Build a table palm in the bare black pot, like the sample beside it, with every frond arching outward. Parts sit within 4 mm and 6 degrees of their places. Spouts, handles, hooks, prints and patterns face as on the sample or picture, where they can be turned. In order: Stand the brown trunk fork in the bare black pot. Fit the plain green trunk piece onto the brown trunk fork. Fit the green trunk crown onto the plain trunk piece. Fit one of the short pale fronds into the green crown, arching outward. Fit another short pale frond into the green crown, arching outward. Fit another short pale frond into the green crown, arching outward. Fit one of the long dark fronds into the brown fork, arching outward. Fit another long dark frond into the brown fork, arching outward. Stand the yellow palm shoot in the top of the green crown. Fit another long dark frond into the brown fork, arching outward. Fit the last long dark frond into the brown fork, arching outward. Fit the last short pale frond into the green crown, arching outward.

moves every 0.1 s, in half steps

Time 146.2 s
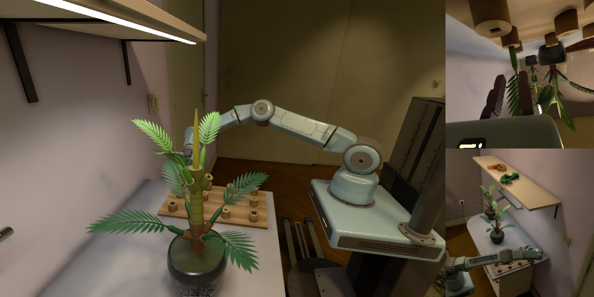C523 R463609440489556418599499487023e544551477

R498504494
R498512484500498500500
R496518474498498501500
R493522466
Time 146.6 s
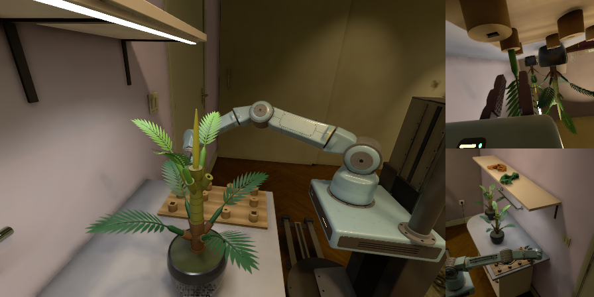C523 R463612437490555417599499487023e543552475

R493522466
R495520472
R495514481
R494508485
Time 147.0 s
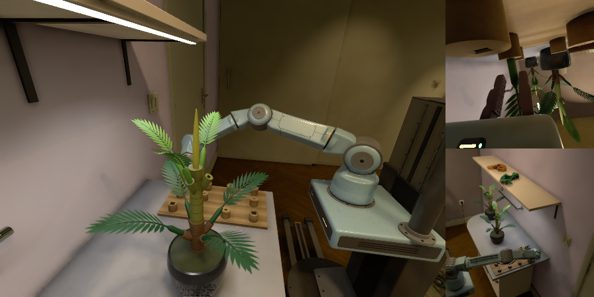C523 R461616431490555417599499487023e541554473

R494506491
R499502496
hold
R500500500
hold
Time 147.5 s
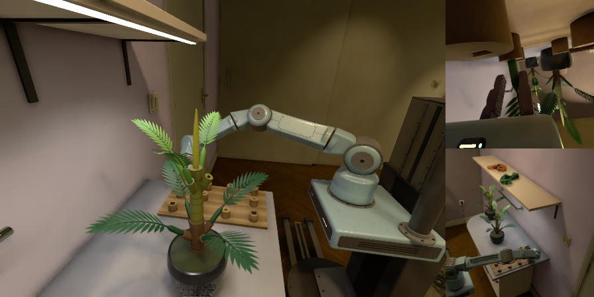C523 R461616430490555417599499487023e541555472

R500500500500498500477
hold
hold
hold
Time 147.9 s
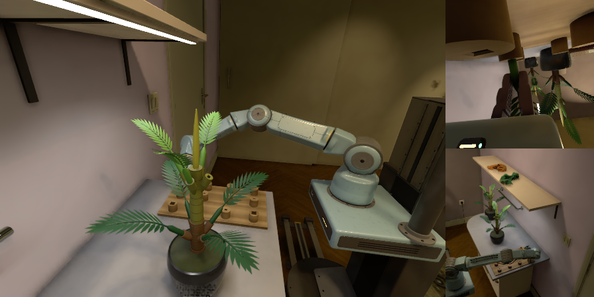C523 R461616430491555417599499488011e540555472

hold
hold
R500494500
R501480502
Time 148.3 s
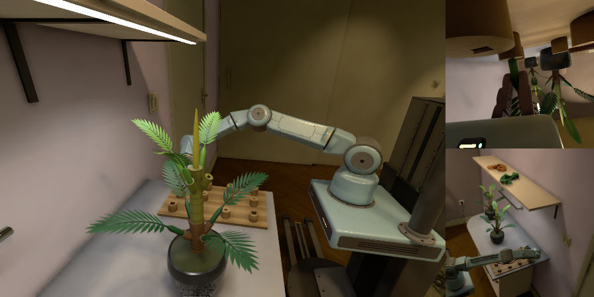C523 R461615430491555417599499488011e540555472

R501462502
R503450501501502502500
R508444488504506505500
R520444469509514507500e532406498
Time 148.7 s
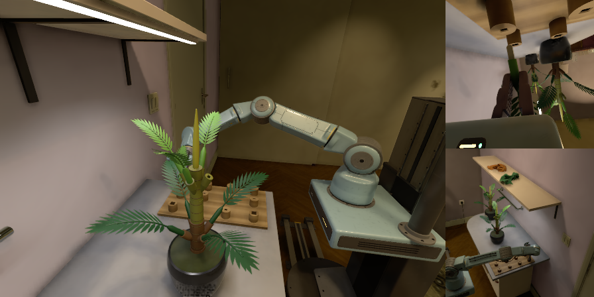C523 R462605429487556418599502485011e543546473

R531442453513520510500
R538438444516524513500
R541436439518526514500
R544436436520526514500
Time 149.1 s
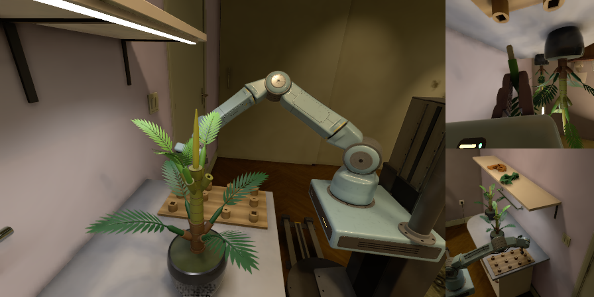C523 R470591416467563430594514468011e554522470

R543436434520528514500
R544436436518528514500
R544436438519528516500
R545436439517528515500
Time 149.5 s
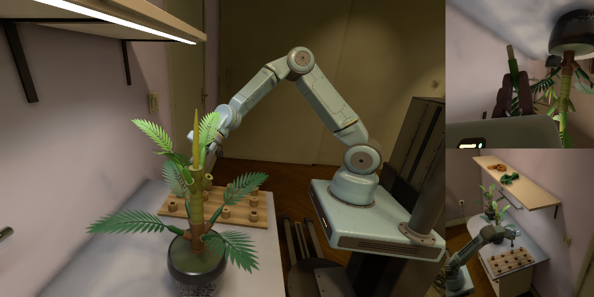C523 R480578403446567449583529452011e568500459

R547436439511532513500
R550436442506536510500
R555436444502542510500
R558438445494546511500
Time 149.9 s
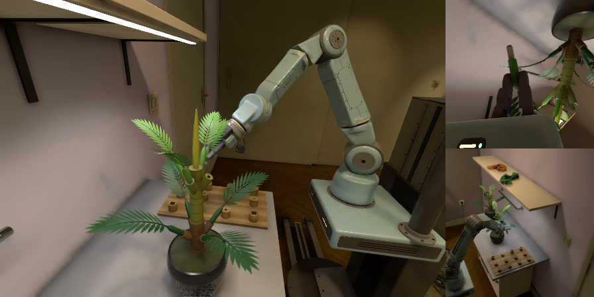C523 R492564390429563469563537432011e583485441

R559440449487548510500
R561444453480552508500e573466433
R561448448475554508500
R552456441472552511500
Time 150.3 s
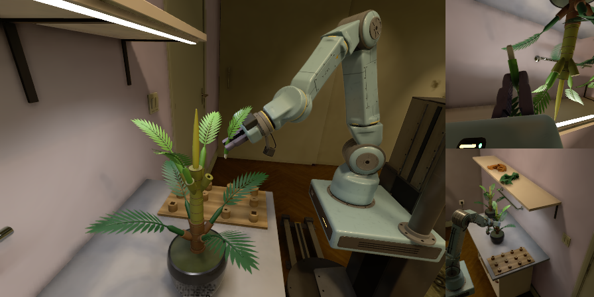C523 R505552379417554490529527408011e599477427

R539460429472550515500
R524468418475544518500
R511474408478538521500
R496482403483530524500
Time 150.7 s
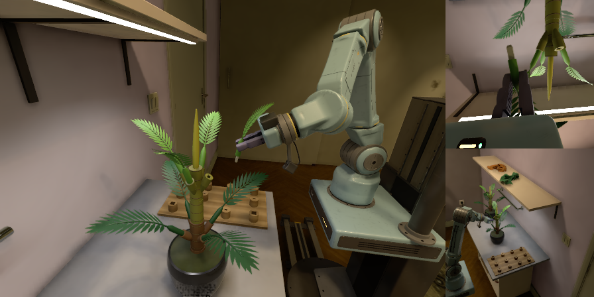C523 R509545361409541508496511401011e594479417

R486488398489526526500
R478492399493522526500
R476494400495518526500e434558408
R476494406496516523500e446560412
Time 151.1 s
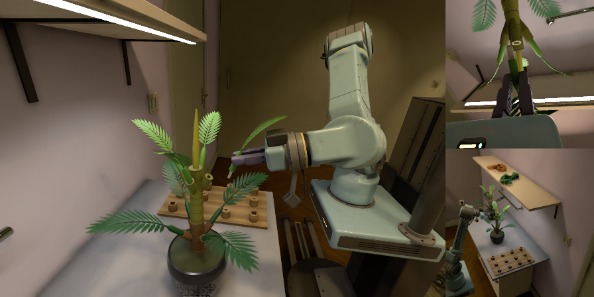C523 R505543339406525521479503402011e579490399

R477496419497514520500
R485496439498510516500
R491496461498506511500
R495498483
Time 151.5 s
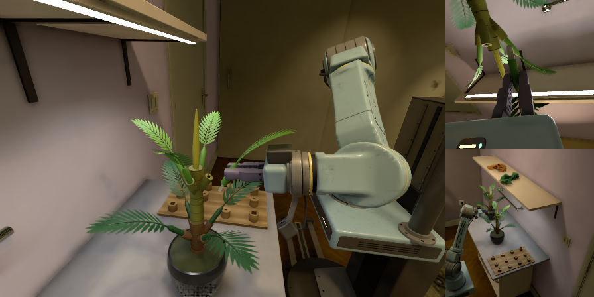C523 R502543328405516527473499404011e574499384

hold
hold
hold
R495496515
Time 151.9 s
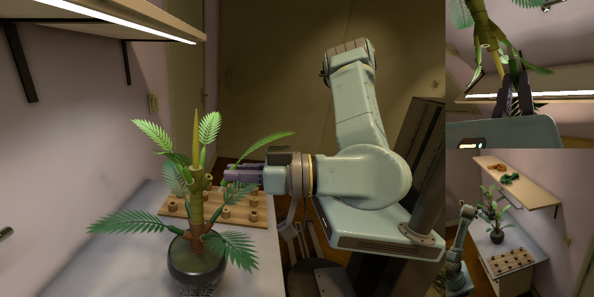C523 R502543328405516527473499404011e574500384

R492494533
R489492549
R487492554
R486496551499500503500
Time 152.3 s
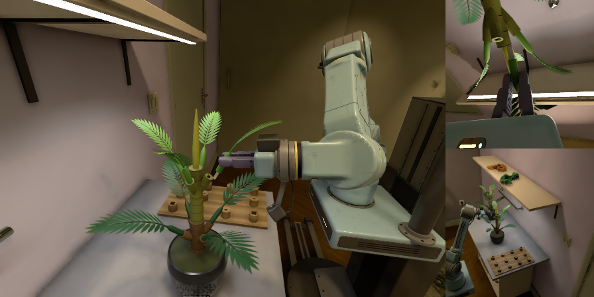C523 R499541338405516527473499404011e575495390

R487502539
R489510521
R491514510e488506507
R494514502
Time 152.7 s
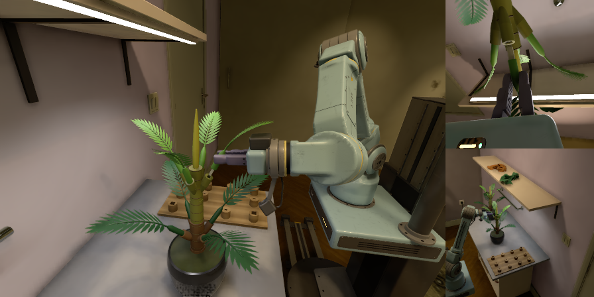C523 R497543342405515527473499404011e574495394

R494512502
R494510502
R494512502
R496508501
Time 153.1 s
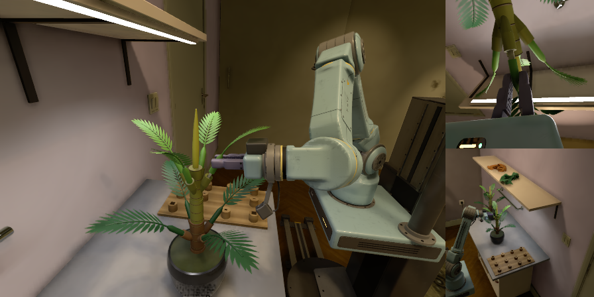C523 R496545343405515527473498404011e573496393

hold
hold
R496508501
R493514503
R491516504
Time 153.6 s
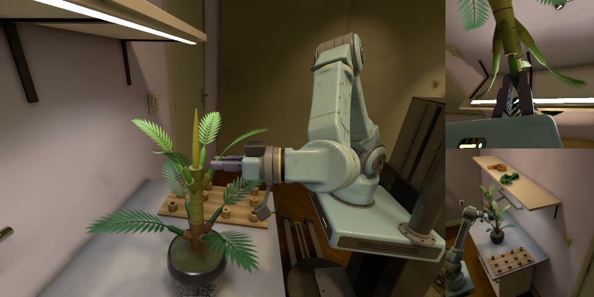C523 R495547343405515527473499404011e572497393

R493514503
hold
R498506501
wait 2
R500504500501498497500
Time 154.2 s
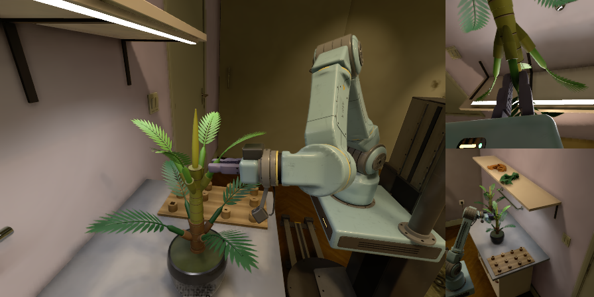C523 R495548343405514527473499404011e571497393

R502502499504496499500
R500500500504496499500
R500500500
hold
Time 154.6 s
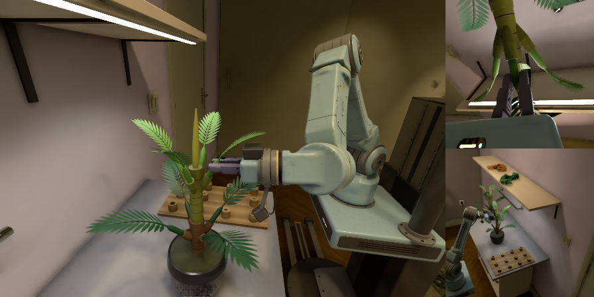C523 R495548343404514525475501403011e571497394

hold
R501500497502492499500
R501502497502486499500
R502500499502488499500
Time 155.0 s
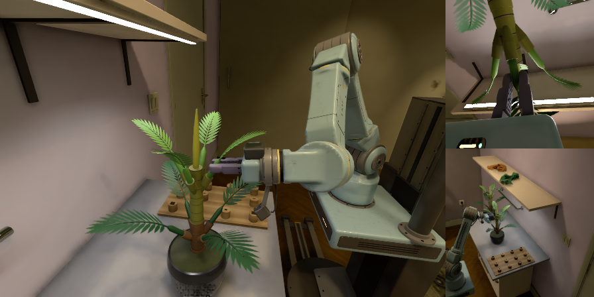C523 R495548343403514519481502402011e572496395

hold
R499500498500500500500
hold
R500500500
